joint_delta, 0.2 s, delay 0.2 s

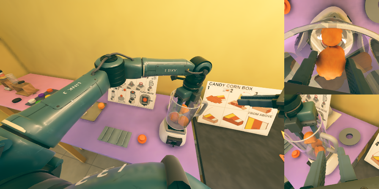R joints 27 89 -14 124 -69 49 -19, 436 -261 378, 53 61 -59, 76 -65 1, 21. L joints 95 -4 -93 67 -84 89 113, 472 -89 256, -1 0 -100, 67 -74 -1, 49. Torso joints 469. Base. Head 15 40. Camera 111 22 607, 74 20 -64, 26 -97 0

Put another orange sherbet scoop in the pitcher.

L500500500500500500500517 B500500500
